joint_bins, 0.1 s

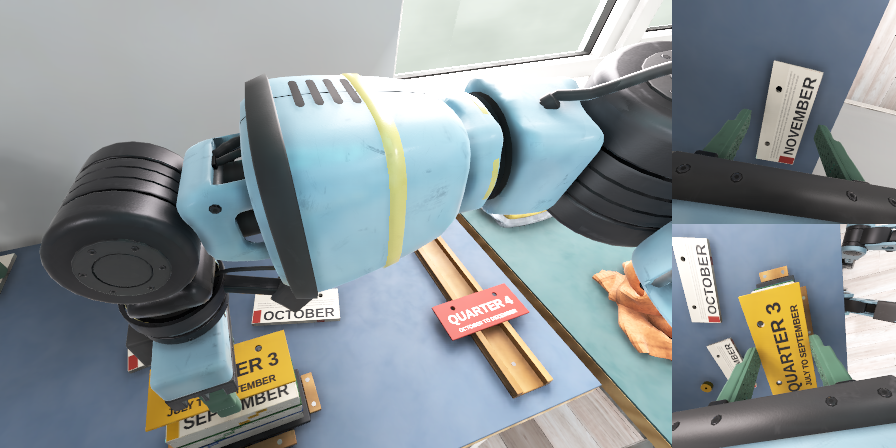R joints 134 -5 -92 99 101 -85 -5, 356 112 900, 0 0 -100, -95 -32 0, 58. L joints 116 64 -92 56 91 -83 12, 548 607 801, -1 0 -100, -33 94 0, 75. Torso joints 333. Base. Head 0 44. Camera 220 0 1237, 72 0 -69, 0 -100 0

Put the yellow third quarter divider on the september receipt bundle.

127 128 127 128 127 129 128 118 128 128 128 128 128 128 128 174 128 128 128 128 128 128
